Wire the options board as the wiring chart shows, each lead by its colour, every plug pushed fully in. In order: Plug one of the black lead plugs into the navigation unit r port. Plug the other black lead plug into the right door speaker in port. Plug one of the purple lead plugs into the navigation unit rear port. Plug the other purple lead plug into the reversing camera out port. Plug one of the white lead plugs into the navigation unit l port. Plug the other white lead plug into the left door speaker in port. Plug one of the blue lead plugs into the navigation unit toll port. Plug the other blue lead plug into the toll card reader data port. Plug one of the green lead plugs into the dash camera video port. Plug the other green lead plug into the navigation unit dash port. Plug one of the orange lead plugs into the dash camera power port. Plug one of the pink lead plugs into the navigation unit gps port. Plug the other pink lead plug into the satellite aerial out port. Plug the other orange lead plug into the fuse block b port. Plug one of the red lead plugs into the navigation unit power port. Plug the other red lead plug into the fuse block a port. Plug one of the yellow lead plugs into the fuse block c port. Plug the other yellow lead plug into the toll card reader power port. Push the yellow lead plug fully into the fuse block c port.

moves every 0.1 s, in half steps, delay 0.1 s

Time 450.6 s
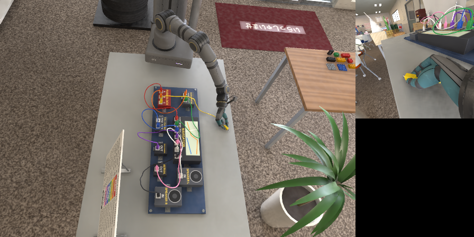C558 R602792417553558438424500435002t514529604i513550605m505537557e552711495

R492474508m500500498
R488448516500498500500
R480426533500486500500
R474422549501470502500m500501498
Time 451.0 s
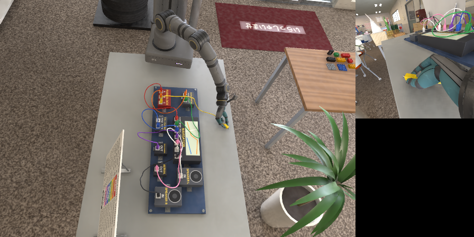C558 R602788418554558439425500434003t513529604i513550605m505537554e551708495

R472432565500454504500t501513496i502488496
R471446574501442506500t501516495i502485495
R471458578503434507500t502518493i503483493
R474464579503430507500t502520492i504480491
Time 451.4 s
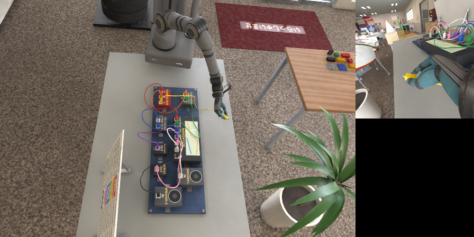C558 R599778428565559452441499419003t513529604i513550605m505538553e546691498

R475466581503430507500t502522490i504478489
R476466583503428507500t503525489i505476488
R475466581503428507500
R470464577501428508500
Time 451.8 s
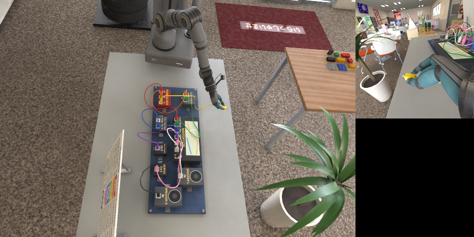C558 R596774439574562474468498405002t513530604i514550605m505538553e536680499

R466464572500428511500
R465462568497428512500
R460462564495428513500
R457462561491430515500
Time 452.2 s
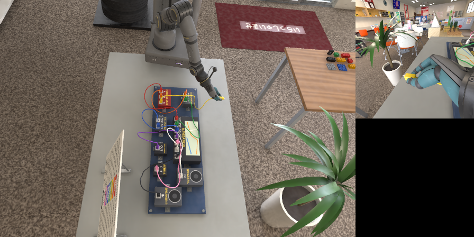C558 R591768452575566505509497400002t513529604i513550605m505538553e524672500

R453462556489430516500
R450462550488430516500e444470527
R447462548486430517500
R443462545484432518500
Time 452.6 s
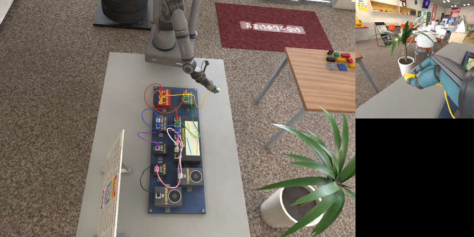C558 R585763462564573526543494410002t513529604i513550605m505538553e514667504

R441464544485432520500
R440464542483432521500
R438464538483432521500
R436462537480434520500
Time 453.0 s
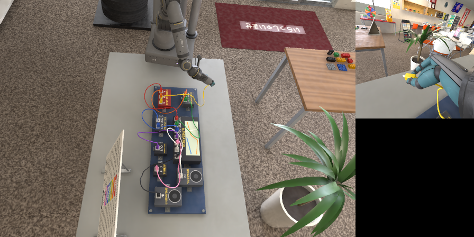C558 R576757469545581538571492430002t513529604i513550605m505538553e510663510

R432462534476434519500
R430464529471436519500
R426464522466438517500
R421466515463442514500
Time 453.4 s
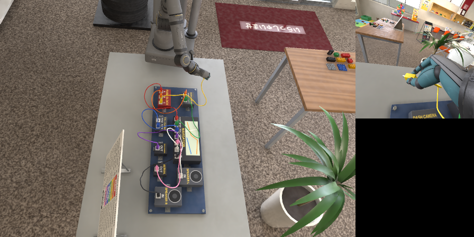C558 R566752474524589538591493458002t513529604i513550605m505538553e509660516

R417468506457446511500
R414472499451450508500
R410474490447454504500
R409478481444458501500
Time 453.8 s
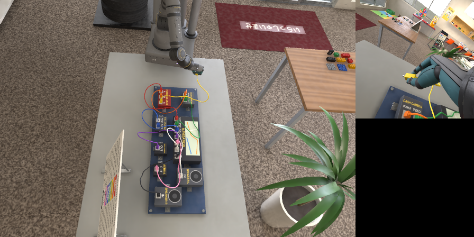C558 R553748475510597521599493486002t513529604i513550605m505538553e509657524

R405480474440462498500
R406484471439464496500
R405486468438466494500t502518493i503483493
R404488466438466494500t502515494i502486494
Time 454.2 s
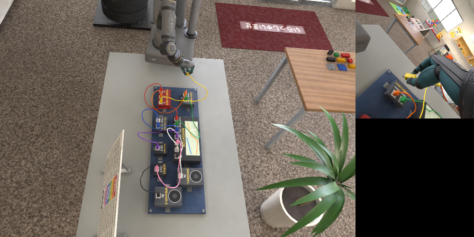C558 R540746471509599493599491508002t513529604i513550605m505538553e507655531

R399488459438466494500t502513495i502488495
R395490450438468494500t502511496i502489496
R391492437441470495500
R387498423447474495500
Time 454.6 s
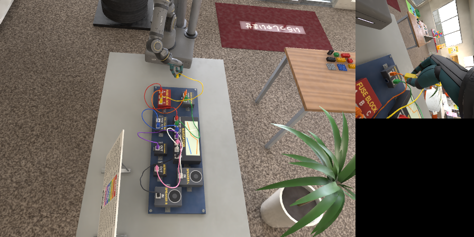C558 R525744464516592465596494528003t514529604i513550605m505538553e506655532

R390502409459480496500
R396508398471486498500
R404514387482492499500t501513496i502488496
R417520381t501515495i503485495
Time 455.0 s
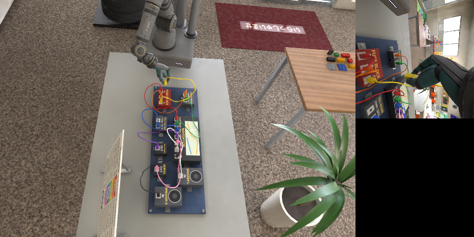C558 R509744450523582448592498539003t514529604i513550605m505538553e499658523

R435534378494500501500t501518493i503483493
R455550380496504500500t502520492i503480491
R487568392496506500500t502523490i503478489
R513582407495508498500t503525489i504476488
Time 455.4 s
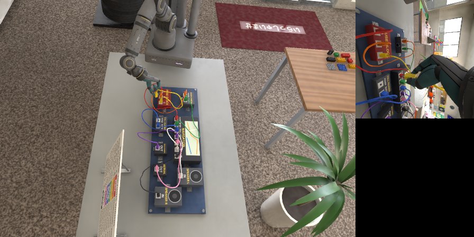C558 R499749432524581446592500540002t514529604i514550605m505538553e492666508

R529588428495508498500
R533588446
R527582462
R519576474
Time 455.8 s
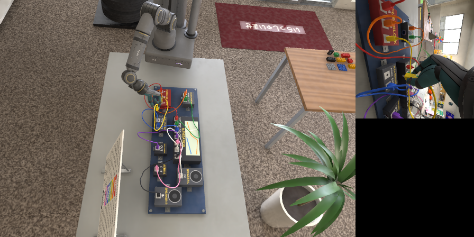C558 R502761421523579444593500537002t514529604i513550605m505538553e489677497

R514570483t502526488i505476488
R512564488t501519492i503482492e488538477
R508546492t500512496i502489496
hold
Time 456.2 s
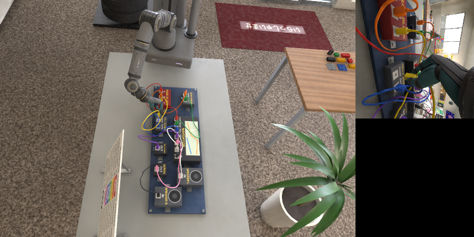C558 R505772418523579443593500536002t514529604i516550605m505538553e489684492

hold
hold
R500500500
hold
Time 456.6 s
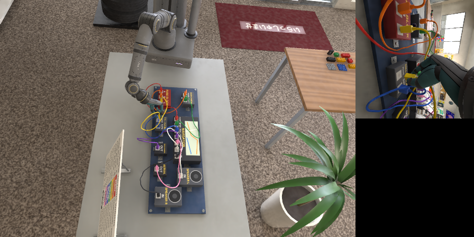C558 R505774418522579443593500536003t513529604i514550605m505538553e487686491

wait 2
R499504498503500501500
R499510498505500502500
R499512498
R499510498
R500508500
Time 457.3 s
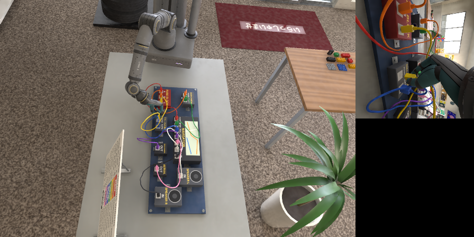C558 R505775418522580444593500536003t513529604i513550605m505538553e488686490

R500508500
R500510500
R500510500
hold
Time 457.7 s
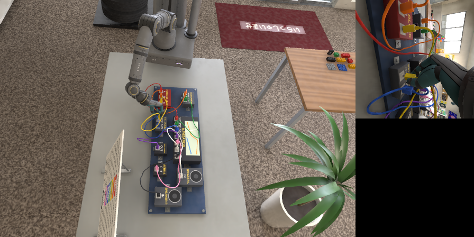C558 R505777418522581445593500536003t513529604i513550605m505538553e488687489

hold
Rt501515495i502486495
Rt502518493i503483493
Rt503520492i504481492
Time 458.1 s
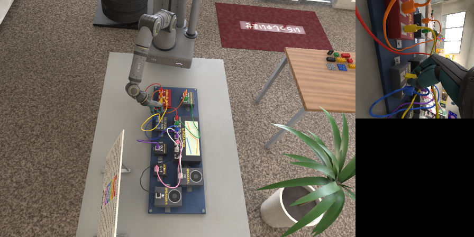C558 R505777418522580445593500536003t512529604i513550605m505538553e488688489

Rt503522490i504478490
Rt504525489i505476489
Rt504525488i505475488
hold
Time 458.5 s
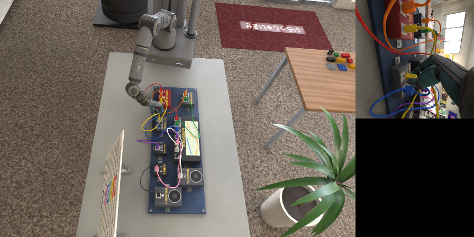C558 R505777418522580445593500536002t512530604i513550605m505538553e488688489

hold
R497506499t504530485i506470484
R497510499t505531483i507469482
R495514498
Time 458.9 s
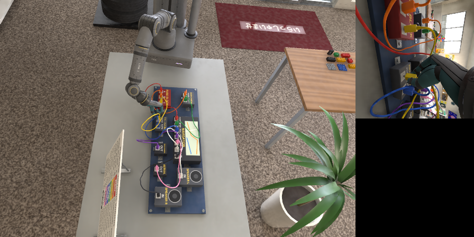C558 R505777418522580445593500536001t512530604i513550605m505538553e488688489

R494518496t506532483
R491520495i507468482
R491522495
R492524497
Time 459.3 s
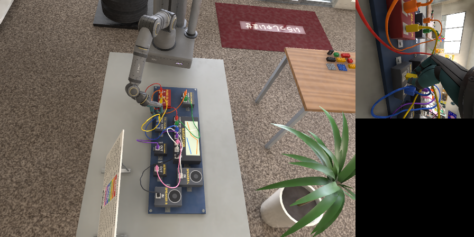C558 R505778418522580445593499536001t511531604i513550605m505538553e487689489

R492524497
hold
hold
hold
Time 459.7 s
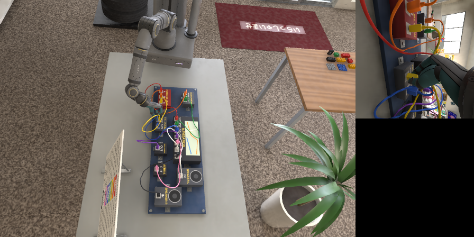C558 R504780418522580445593499536000t510532603i513551605m505538553e487690488

hold
hold
hold
hold
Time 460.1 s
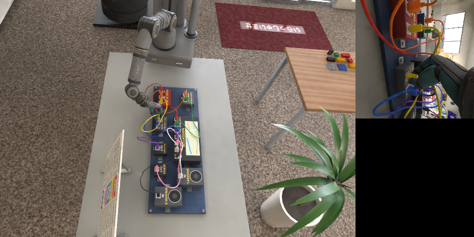C558 R504780418522580445593499536000t510532603i513551606m505538553e487690488

hold
R497508497i507466481
R499504498t506526487i506470485m500499501
Rt504511496i503485494m500498503
R499504498t503496500i500500499m500498506
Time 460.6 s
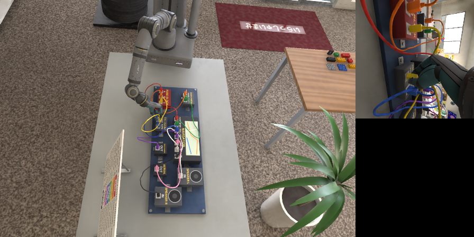C558 R504780418522580445593499536000t510532603i513551606m505538553e487690488

Rt502492501i499504500m500500506
Rt502491501i499504500m500500504
hold
R497496503i500502500m500500502
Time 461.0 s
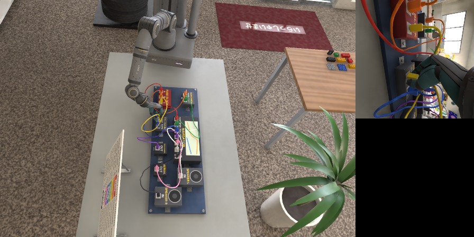C558 R504781418522581445593499536006t512527604i513555605m505536559e487690488

R492480512t500497500i500502500
R486460524m500500502
R480430535t500499500
R479408542
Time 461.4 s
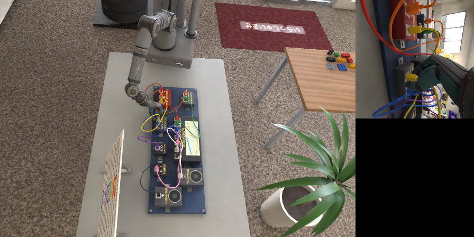C558 R504779419522580445593500536014t513521604i513558605m505536561e487688489

R481394552m500501501
R486390563499502498500
R497400582497502497500
R509416599495504498500
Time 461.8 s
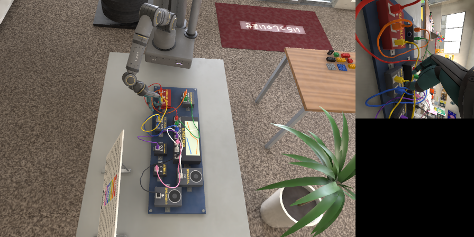C558 R501764426521580444593500536014t512520604i513558605m505537562e488676497

R517438613494504496500
R525460616494504496500
R525494601495504498500
R521526578495502498500
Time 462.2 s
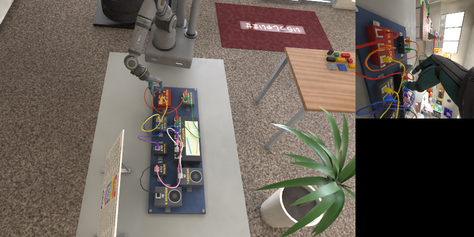C558 R503753441521578441594500533015t512520604i513558605m505537562e493664511

R515550548
R508562523
R505564507
R503562501
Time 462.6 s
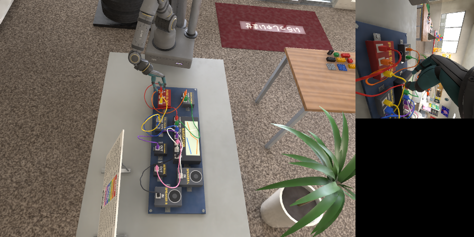C558 R505758450521576439595500532015t512520604i513558605m505537562e493662515

R502546499
hold
hold
hold
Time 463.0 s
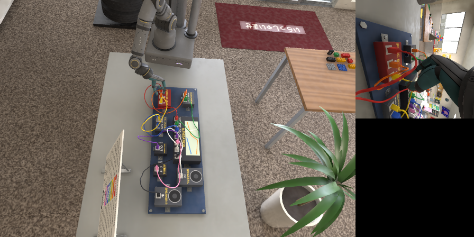C558 R506766451521576439595500533015t512520604i513558605m505537562e491665510

hold
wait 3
R501518493
R504534485
R506548480
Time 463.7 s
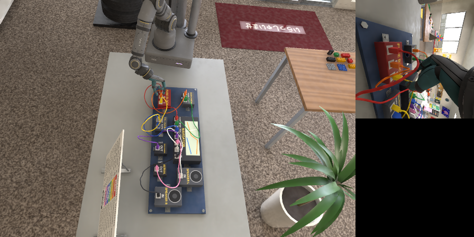C558 R506767450521576439595500532015t512520604i513558605m505537562e491665510

R506550478
R505546482
R503540488501502502500
R501526493
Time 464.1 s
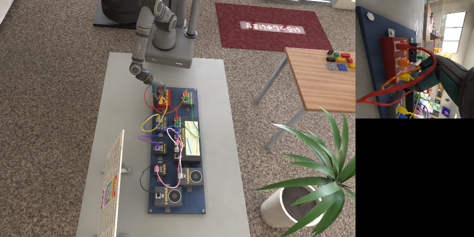C558 R507774447521577439595500533015t512520604i513558605m505537562e488670504

R500516496
R499506498500500500500
Rt500503500i500496500
Rt500505500i500494500
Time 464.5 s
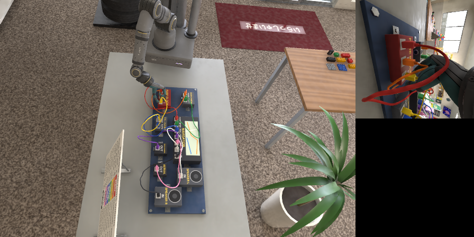C558 R507777446520577439595500532015t512520604i513558605m505537562e488672502

Rt500505500i500494500
Rt500504500i501494500
Rt500504500i501494500
Rt500504500i500499500
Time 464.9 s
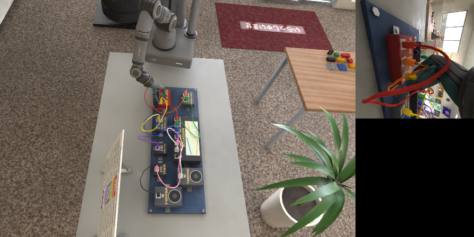C558 R507777447521577439595500532007t513525604i513552606m505537562e487672502

Rt500502500
Rt501509497i502488496m500500499
Rt502518493i504478491m500500497
Rt503525489i506471486
Ri505473486m500500497
Rm500500497
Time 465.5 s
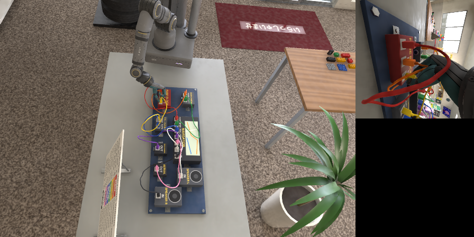C558 R507777447521577439595500532002t513528604i513549605m505537560e487672502

hold
Rm500500497
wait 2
R497502499t503530485i506469482m500500498
R495506498t504531484i507468481m500500498
R492508497i507467480m500500498e488508499
R491512495m500501498
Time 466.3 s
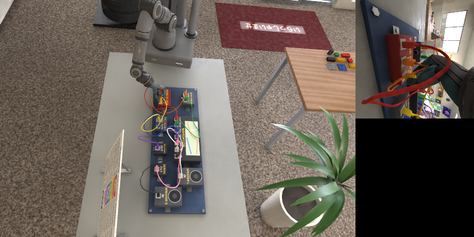C558 R507777447521577439595500532002t513529604i513549606m506537555e487673502

R489514496
R491516495
R491514495
R491516495
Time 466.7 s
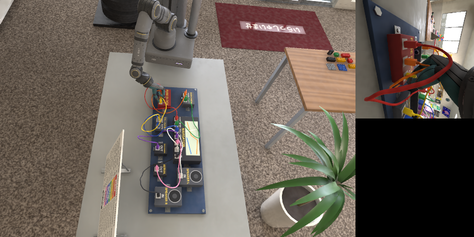C558 R507778446521577439595500532002t513530604i513550606m506538553e486674502

hold
hold
Rt505530484i508464479
hold
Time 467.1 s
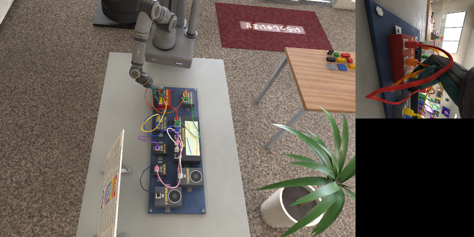C558 R506779446522576439595499533001t512531603i513551606m506538553e486674501

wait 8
R491512495
R490512493
R489514494
R489514496
R491514500
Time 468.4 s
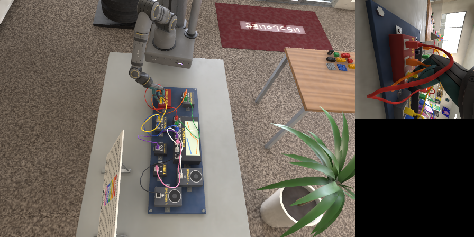C558 R506779446522576439595499533000t511533603i513552607m506538553e485674501

R495514498
R498514496
R497514493
R496514491
R491514491
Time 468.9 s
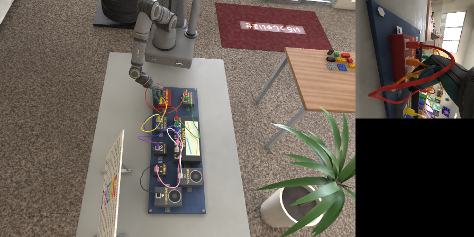C558 R506779447521576439595499532000t510533603i513552607m506538553e485674501

R490514491
R489514494
hold
hold
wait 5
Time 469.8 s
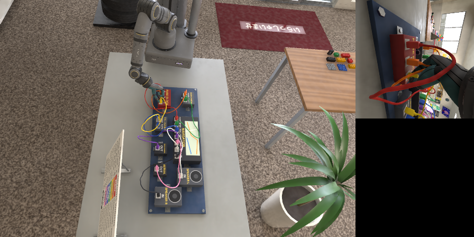C558 R506779447522576439595499533000t510533602i512553607m506538553e485675501

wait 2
R496506495t507525487i508463480
R499500498t505513495i505476490m500500502
R504496500501506502500t503497501i501495497m500499505
R508494499501510502500t503500501i502490497m500498509
R508496499500510500500t504511497i504479493m500499506
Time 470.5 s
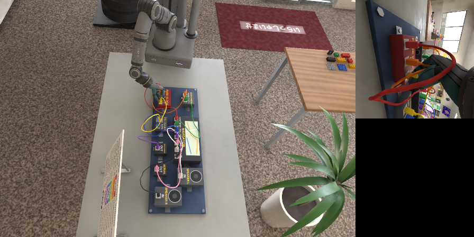C558 R506779446520577439595500531002t511531603i513553606m506537556e486674501

Rt504522491i505471488m499500500
Rt504526488i505469485m500500497
R500498500
Rm500500497
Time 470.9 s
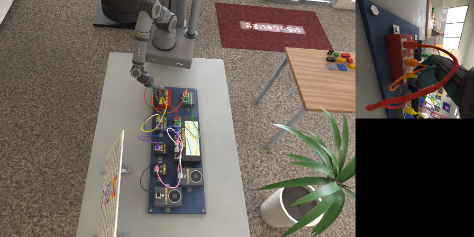C558 R507778446518577438596500528001t513529604i514550606m505537558e486673502

hold
Rm500500497
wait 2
R497500499t504532483i507467480m500501498
R497502499t504533482i507466479
R495506498i507465479
R492506497t505533482
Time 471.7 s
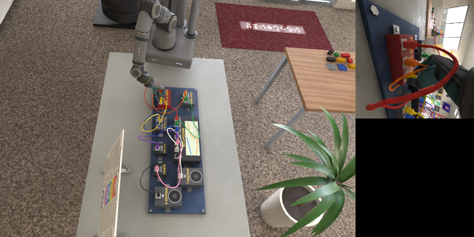C558 R507778446518577438596500528001t512530604i513549606m505538553e486673502

R489508496
R489510496
hold
R491512495
